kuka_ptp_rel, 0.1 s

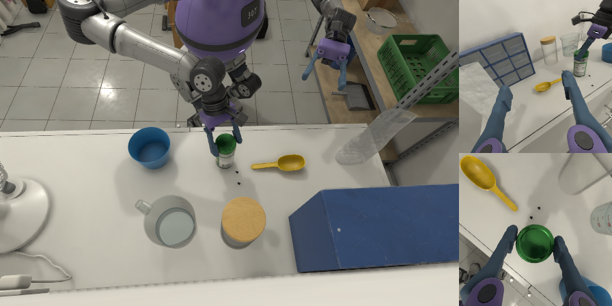R joints -28 101 23 107 -99 63 41, 488 -510 121, 41 -11 -91, -26 -97 0, 63. L joints 62 0 -57 77 -115 34 -12, 584 -203 215, 37 -91 -21, -93 -38 0, 90. Torso joints 160. Camera 696 -781 742, -26 37 -89, 75 66 5

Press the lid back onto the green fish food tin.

R: PTP_REL {A1 -0.44, A2 0.14, A3 -0.15, A4 -0.07, A5 -0.13, A6 -0.56, A7 0.16}
R: GRIP(53.3)
L: PTP_REL {A1 0.02, A2 -0.04, A3 -0.01, A4 -0.11, A5 0.07, A6 -0.01, A7 -0.07}
